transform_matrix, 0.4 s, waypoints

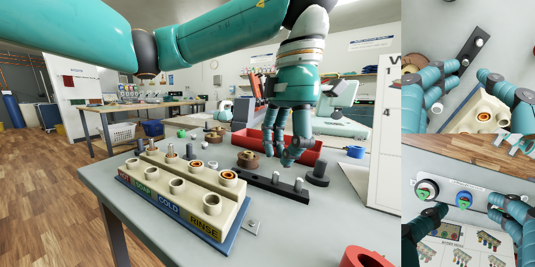R 361 -291 242, 1 0 -100, -52 86 0, 49, tips 0 -34 146, 12 33 147, -12 33 147. L 438 133 81, 0 -1 -100, -72 -69 1, 21, tips 0 19 146, 12 -18 147, -12 -18 146. Base. Camera 172 68 187, 66 70 -28, 73 -68 0
right matrix: -0.856 -0.518 0.010 0.361 -0.518 0.856 0.001 -0.291 -0.009 -0.004 -1.000 0.242; gripper: 0.049; thumb: 0.000 -0.034 0.146; index: 0.012 0.033 0.147; middle: -0.012 0.033 0.147
left matrix: 0.691 -0.723 -0.004 0.438 -0.723 -0.691 -0.010 0.133 0.004 0.010 -1.000 0.081; gripper: 0.021; thumb: 0.000 0.019 0.146; index: 0.012 -0.018 0.147; middle: -0.012 -0.018 0.146
base: 0.000 0.000 0.000

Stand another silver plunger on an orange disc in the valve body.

right matrix: -0.856 -0.518 0.009 0.361 -0.518 0.856 0.001 -0.292 -0.009 -0.004 -1.000 0.242; thumb: 0.000 -0.035 0.146
left matrix: 0.690 -0.723 -0.002 0.437 -0.723 -0.690 -0.011 0.133 0.006 0.009 -1.000 0.047
